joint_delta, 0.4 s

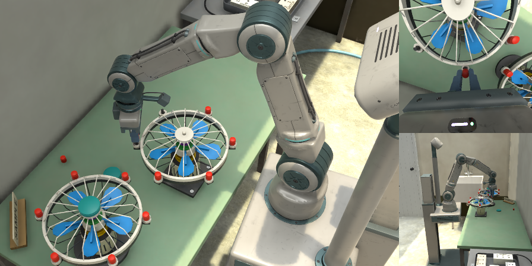R joints 6 16 15 110 -5 55 -11, 504 47 191, 0 0 -100, -37 93 0, 15. Torso joints 481. Base. Camera 34 746 1199, 24 -59 -77, -93 -37 0

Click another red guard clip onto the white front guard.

R499503499501499496503485 B500500500
